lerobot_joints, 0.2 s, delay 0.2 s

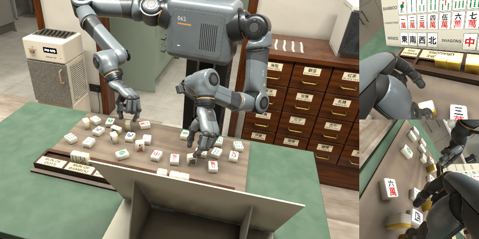R joints 49 87 -71 136 76 -24 -28, 473 -132 72, 34 7 -94, 10 99 11, 22, tips 16 20 123, 26 73 125, 6 44 75, -13 40 67. L joints 13 15 -27 117 -13 -98 85, 554 158 77, 23 -26 -94, -65 -76 5, 21, tips 17 -21 123, 26 -72 125, 6 -44 75, -13 -40 67. Torso joints 613. Base. Camera 1302 377 675, -79 -29 -53, -37 93 5
{"right_j1.pos": 49.3, "right_j2.pos": 87.2, "right_j3.pos": -70.7, "right_j4.pos": 135.8, "right_j5.pos": 75.9, "right_j6.pos": -23.6, "right_j7.pos": -28.1, "right_grip.pos": 23, "right_thumb_x.pos": 16.5, "right_thumb_y.pos": 19.9, "right_thumb_z.pos": 123.4, "right_index_x.pos": 25.9, "right_index_y.pos": 73.0, "right_index_z.pos": 125.2, "right_middle_x.pos": 5.6, "right_middle_y.pos": 43.9, "right_middle_z.pos": 74.5, "right_ring_x.pos": -13.1, "right_ring_y.pos": 40.2, "right_ring_z.pos": 66.7, "left_j1.pos": 12.8, "left_j2.pos": 14.7, "left_j3.pos": -27.2, "left_j4.pos": 116.8, "left_j5.pos": -12.6, "left_j6.pos": -97.8, "left_j7.pos": 85.1, "left_grip.pos": 21, "left_thumb_x.pos": 16.8, "left_thumb_y.pos": -20.5, "left_thumb_z.pos": 123.0, "left_index_x.pos": 25.8, "left_index_y.pos": -71.7, "left_index_z.pos": 124.5, "left_middle_x.pos": 5.6, "left_middle_y.pos": -43.6, "left_middle_z.pos": 75.1, "left_ring_x.pos": -13.1, "left_ring_y.pos": -40.0, "left_ring_z.pos": 66.6, "t1.pos": 613.3, "forward.pos": 0.0, "left.pos": 0.0, "turn_left.pos": 0.0}

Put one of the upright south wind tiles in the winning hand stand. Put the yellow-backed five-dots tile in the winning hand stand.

{"right_j1.pos": 53.1, "right_j2.pos": 84.6, "right_j3.pos": -67.2, "right_j4.pos": 129.0, "right_j5.pos": 109.8, "right_j6.pos": -32.8, "right_j7.pos": -66.2, "right_grip.pos": 23, "right_thumb_x.pos": 16.6, "right_thumb_y.pos": 19.3, "right_thumb_z.pos": 123.4, "right_index_x.pos": 26.4, "right_index_y.pos": 73.3, "right_index_z.pos": 125.2, "right_middle_x.pos": 5.6, "right_middle_y.pos": 43.9, "right_middle_z.pos": 74.6, "right_ring_x.pos": -13.2, "right_ring_y.pos": 40.4, "right_ring_z.pos": 66.5, "left_j1.pos": 11.7, "left_j2.pos": 15.0, "left_j3.pos": -28.6, "left_j4.pos": 116.9, "left_j5.pos": -13.7, "left_j6.pos": -97.5, "left_j7.pos": 87.1, "left_grip.pos": 22, "left_thumb_x.pos": 16.8, "left_thumb_y.pos": -20.3, "left_thumb_z.pos": 123.0, "left_index_x.pos": 26.1, "left_index_y.pos": -71.2, "left_index_z.pos": 124.5, "left_middle_x.pos": 5.6, "left_middle_y.pos": -43.4, "left_middle_z.pos": 74.4, "left_ring_x.pos": -13.2, "left_ring_y.pos": -39.9, "left_ring_z.pos": 66.5, "t1.pos": 613.3, "forward.pos": 0.0, "left.pos": 0.0, "turn_left.pos": 0.0}
